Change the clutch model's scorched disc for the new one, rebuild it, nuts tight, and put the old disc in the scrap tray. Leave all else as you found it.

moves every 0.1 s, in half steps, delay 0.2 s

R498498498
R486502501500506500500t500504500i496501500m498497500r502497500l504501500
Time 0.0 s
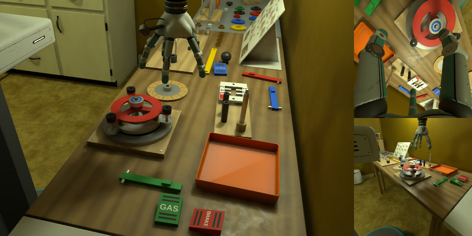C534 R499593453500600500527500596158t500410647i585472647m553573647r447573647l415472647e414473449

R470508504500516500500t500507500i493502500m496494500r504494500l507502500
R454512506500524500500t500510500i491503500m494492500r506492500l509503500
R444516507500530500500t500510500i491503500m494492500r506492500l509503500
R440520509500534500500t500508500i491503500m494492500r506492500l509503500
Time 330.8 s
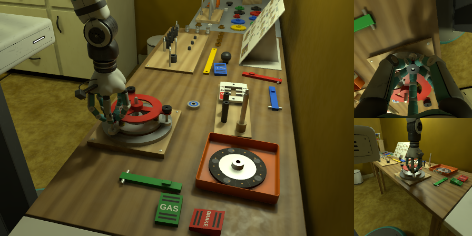C534 R454627438500600500512500599022t500481646i519494646m512515645r489515646l481497646e411472442

R496498498500602500500
R496498498500602500500
R496498500500602500500
R496498500500602500500m487486489l523502487
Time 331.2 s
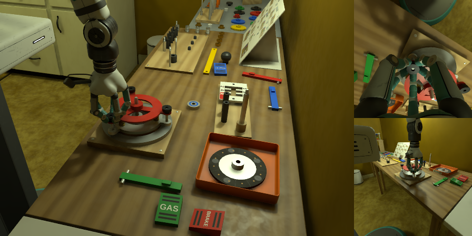C534 R454627438500600500584500555022t500481646i519494646m513515646r490516646l481497646e411472442

R496498500502602500500
R496498500502604500500
R496498500500604500500
R496498500500602500500
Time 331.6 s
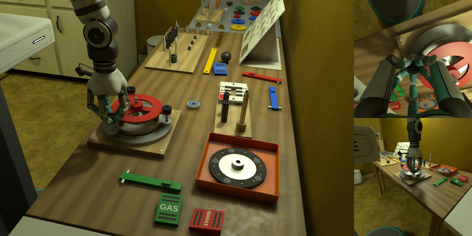C534 R454627438500600500598500479022t500481646i519494646m513515646r490516646l481497646e411472442

R496498500500602500500m485487489r512481487
R496498500500602500500l524500487
R498498500500600498500
R498498500500588498500i480510487m482489489r509479487l524497487
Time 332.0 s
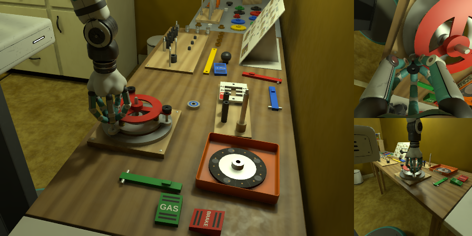C534 R454627438500600500564500423023t500481646i519492646m514514646r492516646l481499646e412472442

R498498500502578500500
R498498500502574500500t500515491i480512487m480490488r507478487l524494487
R498498500500574500500
R498498500500574500500
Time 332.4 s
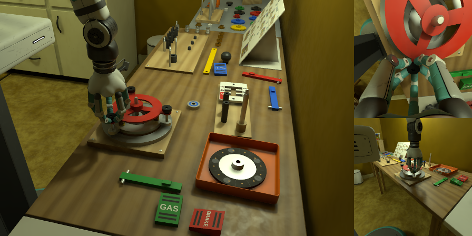C534 R454627438500600500507500400023t500481646i519492646m515514646r492516646l482499646e412472442

R498498500500574500500m480490489l524494487
R500498500500574498500i480513487m479491489r506478487l525493487
R500498498500566498500
R496498498500538500500t501515492i484516488m477491488r503474486l523501486
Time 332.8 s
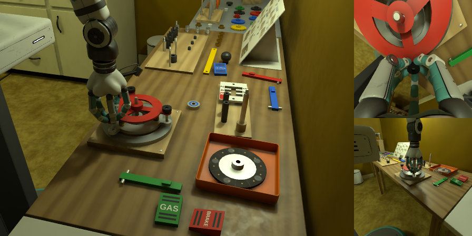C534 R454627438500600500454500411024t500481645i516491645m516514646r494519646l483494646e412472442

Rt501515492i485519488m483488489r500473487
R498496498500504500500t501515492i486520488m484488489r498472487
Rt501515492i486521488r498472486
Rt500510495i489512492m490491493r500481491l516501492
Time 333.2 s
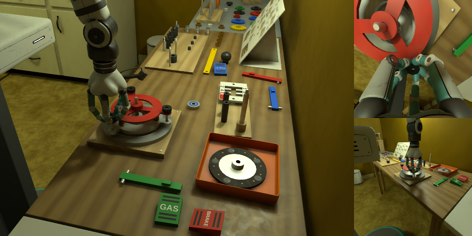C534 R454627438500600500441500419023t500481645i516490645m510517646r495518646l482495646e412472442

Rt500502499i497503499m498498499r500495499l504500499
R496496498t500499500i500499500m500501500r501500500l501500500
Rm500501500r500501500l500500499
Rt500500499i501500499r499500499l500499499
Rt500500499m500501499r499500499l500499499
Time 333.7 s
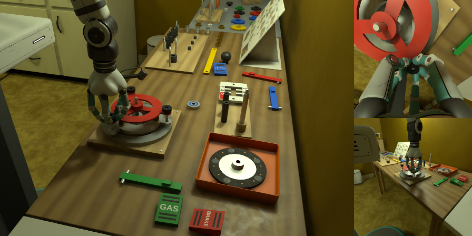C534 R454627438500600500440500420027t500479646i518488646m512518646r495520646l480494647e411471442

Rt500497499i503500499m502503499r497502499l497499499
Rt500493500i507501500m504505500r492505500l493497500
Rt500493501i509502501m504504501r492503501
Rt500497501i506502501r493501501
Ri503502501
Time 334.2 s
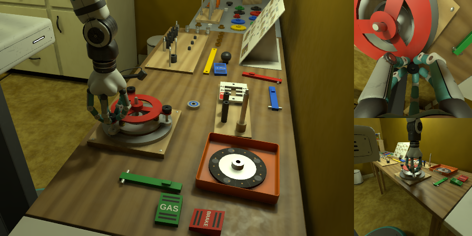C534 R454627438500600500440500420035t500474646i522489645m514521646r490523646l476492646e411471442

Rr498500500
R498492500m501500500
R498476500r499500500
R496466498500496500500
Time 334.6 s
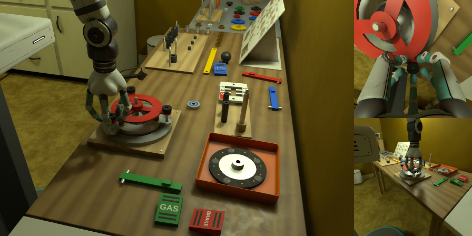C534 R454626438500600500440500420039t500472646i527491646m516522646r485523646l473491647e411471442

R496464500500484500500
R500468502500472500500
R502474504500466500500
R500478506500464500500
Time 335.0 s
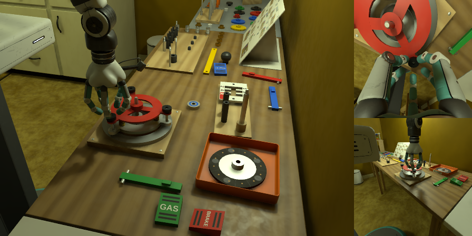C534 R454619438500600500450500414040t500472646i527491646m516522646r484523646l473491647e404467443

R501482510500464500500
R501484512500464500500
R503486514500464500500
R501488516500464500500
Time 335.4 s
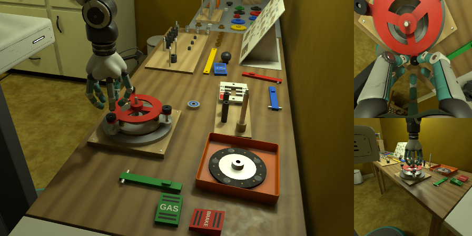C534 R454615441500600500475500403040t500472646i527491646m516522646r484523646l473491647e401466444

R501488516500462500500
R501490516502464500500
R503492518502464500500
R503492520500464500500
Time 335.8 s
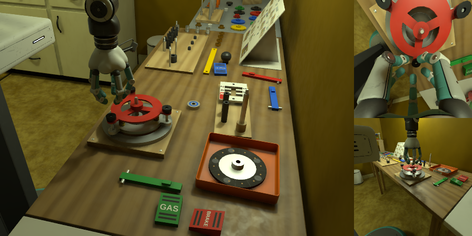C534 R455613445500600500504500400040t500472646i527491646m516522646r484523646l473491647e399465446

R503492520500464500500
R503494520500464500500
R503496522500464500500
R503496524500464500500
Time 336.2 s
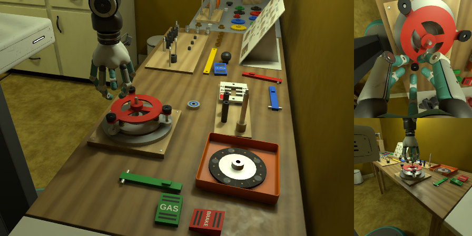C534 R457612450500600500535500406040t500472646i527491646m516522646r484523646l473491647e399465448

R503496524502464500500
R505496524502464500500
R505496524500464500500
R503498524500464500500
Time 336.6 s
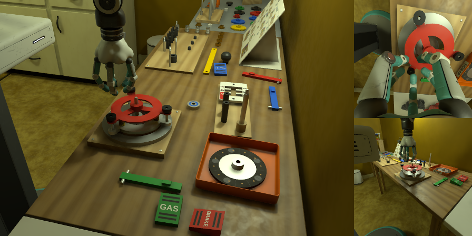C534 R458611455500600500557500418040t500472646i527491646m516522646r484523646l473491647e399465450

R503498526500464500500
R503498526500464500500
R503500524502464500500
R503502522502464500500
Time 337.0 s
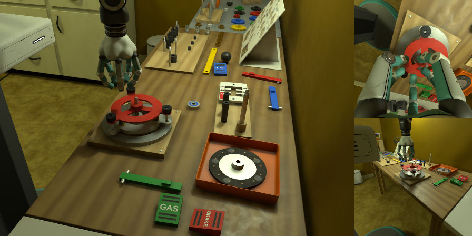C534 R459611461500600499577500437040t500472646i527491646m516522646r484523646l473491647e400466452

R503500524500464500500
R503500524500462500500
R503502522500464500500
R503504520500464498500
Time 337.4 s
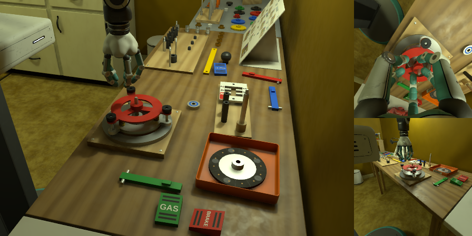C534 R460612467500600500592500461040t500472646i527491646m516522646r484523646l473491647e402467454

R503504520502464498500
R503504520502464500500
R503506518500464500500
R503506518500464500500
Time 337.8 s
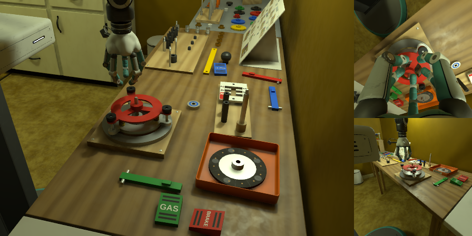C534 R462613472500600500600500492040t500472646i527491646m516522646r484523646l473491647e403468457

R503508516500464500500
R501508514500464500500
R501510514500464500500
R501512512500464500500
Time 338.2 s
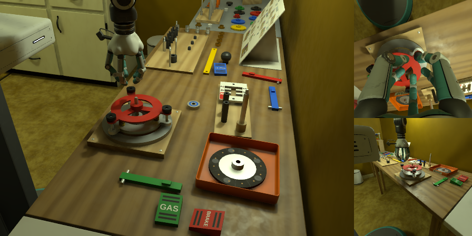C534 R463615475500600500599500516040t500472646i527491646m516522646r484523646l473491647e406469459

R501514510500464500500
R501516510502464500500
R500518508502462500500
R500520504500466498500
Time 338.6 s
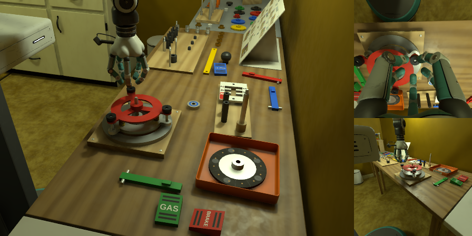C534 R463619478500600500589500546040t500472646i527491646m516522646r484523646l473491647e409471461

R498522500500474498500
R496524500500482500500
R498524498
R498520498500498500500
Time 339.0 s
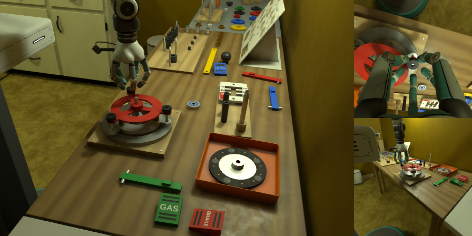C534 R463624479500600500579500562040t500472646i527491646m516522646r484523646l473491647e413474462

R498510498
hold
hold
R498498500t500502500i498501500m499499500r501498500l502501500
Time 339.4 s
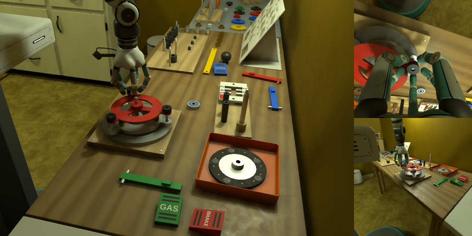C534 R464627479500600500579500562040t500472646i527491646m516522646r484523646l473491646e415476463

R498498500500502500500t500506500i495502500m497496500r503495500l505502500
R498498500500504500500t500505500i492503500m495493500r505493500l508503500
R498498498500506500500t500505500i495502500m497496500r503496500l505501500
R498498498500514500500t500505500i495502500m497496500r503496500l505501500
R498498498502526500500t500502499i496501498m497497498r502497498l504501498
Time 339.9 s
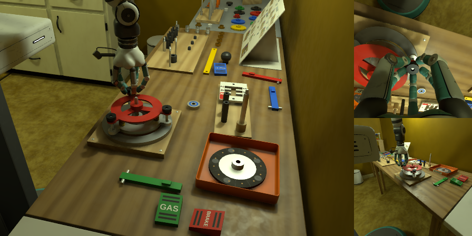C534 R464627479500600500580500560028t500478647i521494647m513518647r488518647l479493647e415476463

R498498498502552498500t500508495i488504493m492489493r507489493l512504493
R498500498500578498500t500514492i481506488m487483488r511483488l519506488
R498498500500590500500t500512493i484507490m489486490r508483490l517504490
R498496498500594500500t500513493i484511489m486487489r506481489l519502490
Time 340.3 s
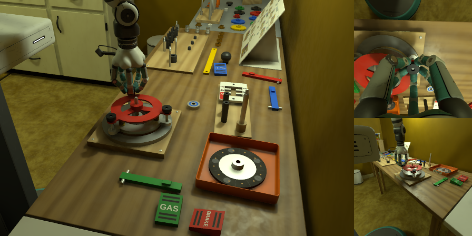C534 R464627479501600500597500525023t500480646i517491645m513514645r492518645l481496645e415476463

R498496498500594500500i484513489m485487489r506479488l521500489
R498496498500594500500i484514489r505479488
R498496498500594500500t500513493r505478488l521499489
R498496498502594500500i484515489m485488489r504478488
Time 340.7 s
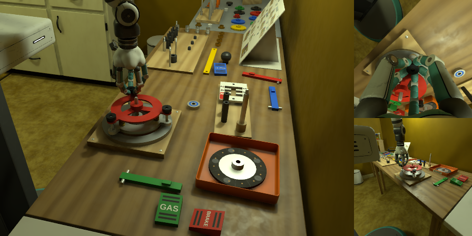C534 R464627479500600500586500448023t500480645i517491645m513514645r492518645l481497645e415476463

R498496498502594498500
R498496500500592500500i485516489m484488489r503477488l521498489
R498496500500586500500
R498496498500578500500i485517488r502476488l522497488
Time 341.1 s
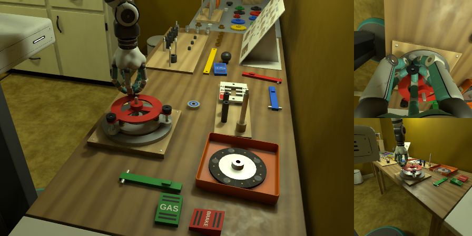C534 R464627479500600500540500409023t500481645i517491645m513514645r492518645l481497645e415476463

R498496500500574500500
R498496500500574500500i486519488m483489489r501476488l522495488
R496496500500576498500
R496496500500576498500i486521488m482491489r499474487l523493488
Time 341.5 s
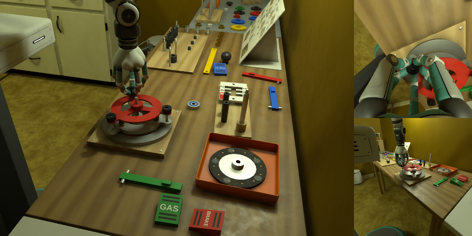C534 R464627479500600500485500401023t500481645i516490645m513513645r493518645l481497645e415476463

R498496500500574500500
R498496500500570500500m481491489l523492488
R498496498500546500500i486522487m478491488r507480487l523491488
Rt500510494i487521488m477492488r509478487l516504491
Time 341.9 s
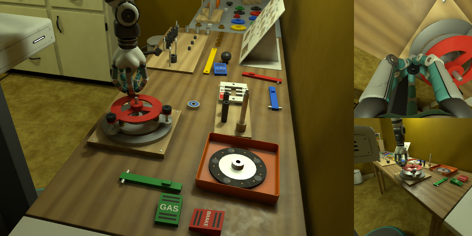C534 R464627479500600500437500422024t500482645i516490645m516513645r485515646l485489644e415476463

Rt500510494i489509492m478489487r520486487l511515492
R490496497500502500500i489507492m478490487r522487487l512513491
Rt500507496i491505495m485490491r514488491l510508494
R490496497t500502499i497502498m494497497r506496497l504503498
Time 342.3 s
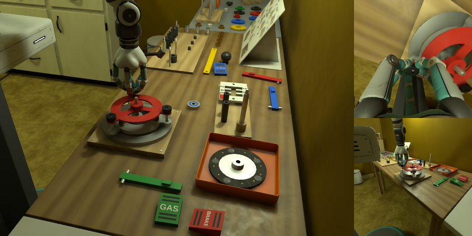C534 R465627479501600500431500427023t500484644i516499644m514513645r479509645l488487643e415476463

Rt500499500i500501500m499500500r499499500l500499500
Ri500501500m499501500r499500500
R492496496t500500499i500501499m499502499l499500499
Rt500500499i500501498m499502499r499501499l499501499
R494494498t500499499i502501498m500503499r498503499l498500499
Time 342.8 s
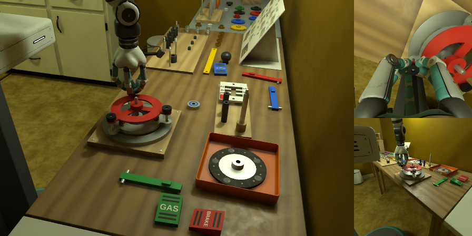C534 R464627479501600500431500428027t500481645i519497645m516514646r478509645l487485644e415475463

R494480498t500495500i506498500m501506500r500507501l493502501
R494466498500496500500t500493501i507495501m501508501r503509502l490501502
R498460496500484500500t500494502i506495502r504508502l490505503
R502464496500472500500i503496502m500503501r504506501
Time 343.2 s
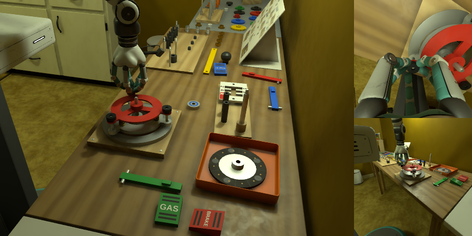C534 R464623479500600500431500427035t500476645i524496645m517520645r479516645l480486644e412473462

R504472494500466500500i501498501l497504501
R505478490500462500500r502503501
R509480487500462500500r501502500
R511482487500462500500l499500501
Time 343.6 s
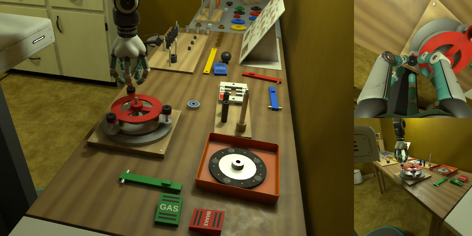C534 R465616478500600500452500413040t500472646i527492646m517523646r483522647l474491646e408470460

R511484485500462500500
R513486485500462500500
R515488483500462500500
R515492481500462500500
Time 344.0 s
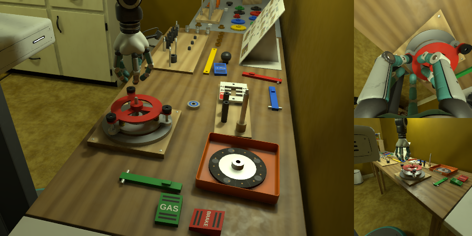C534 R467613475500600500475500403040t500472646i527492646m517523646r484523646l473491647e407470458

R515492481500462500500
R517492481500462500500
R517494479500464500500
R519494479500464500500
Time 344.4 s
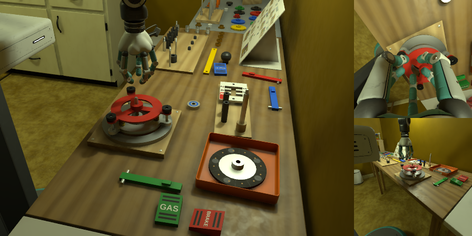C534 R472612472500600500505500400040t500472646i527492646m517523646r484523646l473491647e408470457

R521496479500462500500
R519498477500462500500
R521496477500462498500
R521496477500462498500
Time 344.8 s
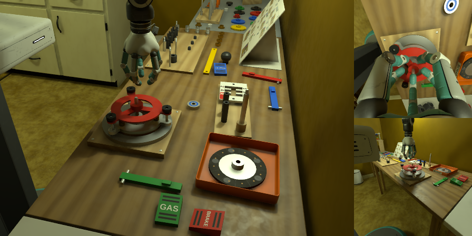C534 R476611467500600500533500406040t500472646i527492646m517523646r484523646l473491647e411472455

R519498477500462500500
R519500477500462500500
R521500477500462500500
R521500479500462498500
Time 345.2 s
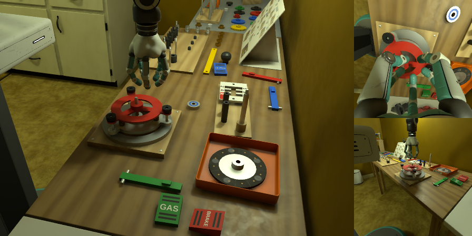C534 R481611462500600500559500419040t500472646i527492646m517523646r484523646l473491647e414473453

R517502479500462498500
R517504481498464500500
R517504481498464500500
R517506481500462500500
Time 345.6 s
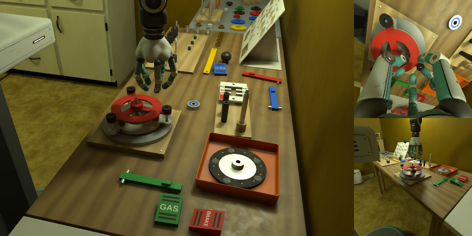C534 R486612458500600500580500440040t500472646i527492646m517523646r484523646l473491647e417475451

R513506481500462500500
R513508483500462498500
R513510485500462498500
R511512485500462500500
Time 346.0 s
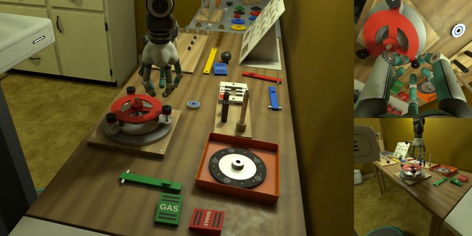C534 R490614453500600500595500469040t500472646i527492646m517523646r484523646l473491647e420477450

R509514487500462500500
R507516490500464500500
R506518492500464500500
R504520494500464500500
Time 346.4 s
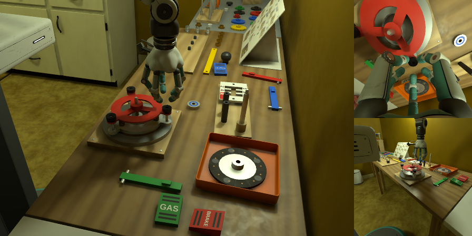C534 R493617451500600500600500494040t500472646i527492646m517523646r484523646l473491647e423480449

R502524496500470500500
R500526496500478498500
R498528496500488498500
R496524498500496500500
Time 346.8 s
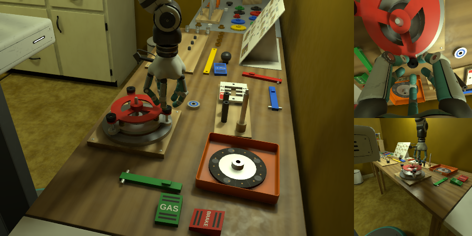C534 R494622450500600500598500519040t500472646i527492646m517523646r484523646l473491647e427484448

R498514500
hold
hold
hold
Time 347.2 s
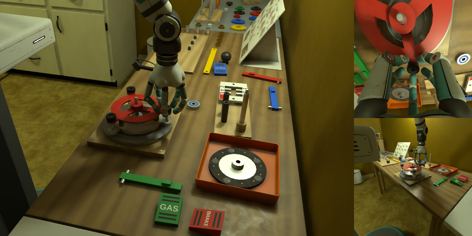C534 R494627450500600500597500523040t500472646i527492646m517523646r484523646l473491647e429486448

Rt500503500i497501500m498498500r502498500l504502499
R498498496500502500500t500506500i494502500m496495500r504495500l505502500
R498498496500504500500t500504500i491503500m494492500r506492500l505502500
R498498498500506500500t500504500i496501500m497496500r503496500l505502500
R498498500500514500500t500504500i495501500m497496500r503496500l505502500
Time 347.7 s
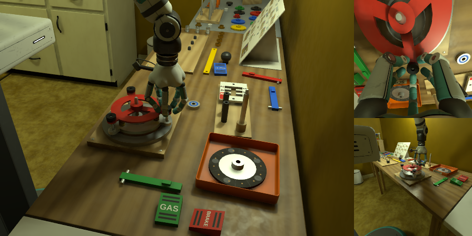C534 R494627450500600500598500522033t500476646i523493646m514520647r486520647l477492647e429486448

R498498498500526498500t500504501i501500500m500500499r500500499
R498498498500556498500t500504498i491504496m494492496r506492496l507502496
R498498498502586500500t500510494i483507490m489486490r510485490l515504491
R498498500502598500500t500511492i480509487m486483488r511483489l518504489
